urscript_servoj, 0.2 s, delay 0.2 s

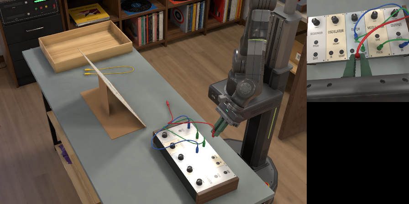R joints -53 28 115 -64 33 112, 441 279 1009, 58 -5 -81, -8 -100 0, 10. Torso joints 492. Base. Camera 1241 1157 2118, -39 -67 -63, -87 50 0
servoj([-0.9257, 0.4942, 2.0077, -1.1205, 0.5741, 1.9625])
rq_move(232)
set_torso([0.492])
set_base([0.000, 0.000, 0.0000])

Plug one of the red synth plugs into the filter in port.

servoj([-0.8777, 0.6127, 1.9444, -1.2110, 0.5173, 2.0090])
rq_move(255)
set_base([0.000, 0.000, 0.0002])
